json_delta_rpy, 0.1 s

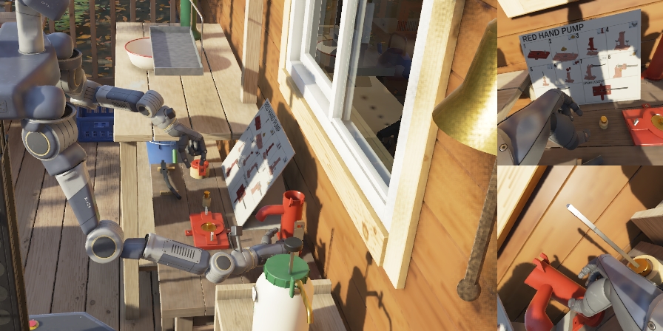R 694 -203 95, 51 86 0, 86 -51 0, 27, tips 15 18 125, 15 78 127, 6 42 80, -10 39 69, -21 39 60. L 482 176 128, 12 -40 -91, -96 -29 0, 16, tips 15 -25 124, 15 -69 125, 6 -44 74, -10 -40 66, -22 -39 59. Base. Camera 243 -1718 1132, 19 86 -47, 98 -18 6

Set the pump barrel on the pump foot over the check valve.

{"right": {"grip": 0.87, "thumb": {"thumb_x": -0.1, "thumb_y": -7.0, "thumb_z": -1.6}, "index": {"index_x": 1.7, "index_y": 4.1, "index_z": -0.6}, "middle": {"middle_x": -0.4, "middle_y": 21.2, "middle_z": 9.2}, "ring": {"ring_x": -1.0, "ring_y": 27.1, "ring_z": 16.2}, "little": {"little_x": -3.9, "little_y": 21.1, "little_z": 18.5}}}
